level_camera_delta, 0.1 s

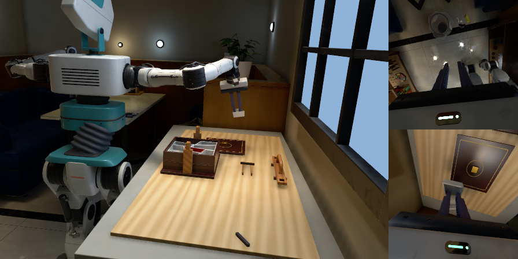R 229 327 1505, 22 94 26, -97 20 13, 16. L -709 336 1823, 0 100 1, 98 0 -18, 28. Base. Camera 519, 1 27 96, 100 -4 0

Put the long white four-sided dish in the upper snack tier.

R500499500500500500507 L500500500 B496500500
